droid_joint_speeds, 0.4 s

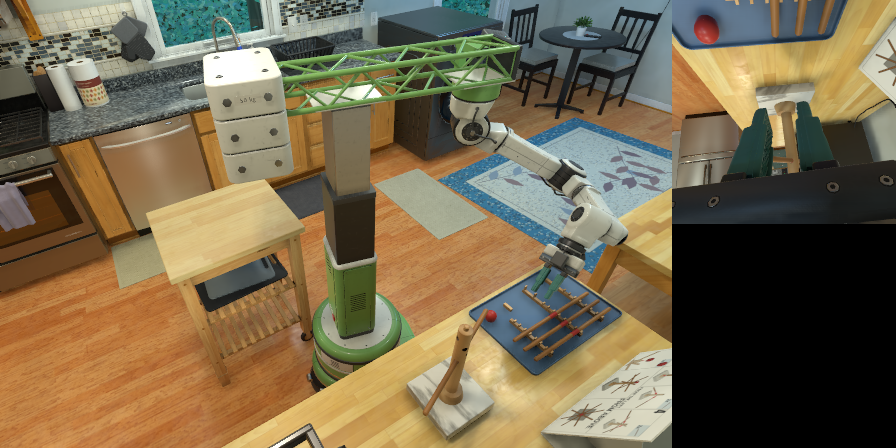R joints 22 63 84 99 -90 -66 41, 314 -497 189, -61 -28 -74, 42 -91 0, 26. Torso joints 557. Base. Camera -385 -1072 1053, 18 76 -63, 96 -26 -5

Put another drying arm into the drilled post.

[-0.35, -0.11, 0.09, -0.32, -0.24, -0.22, 0.84, 0.73, -0.001, 0.000, 0.000, 0.000]
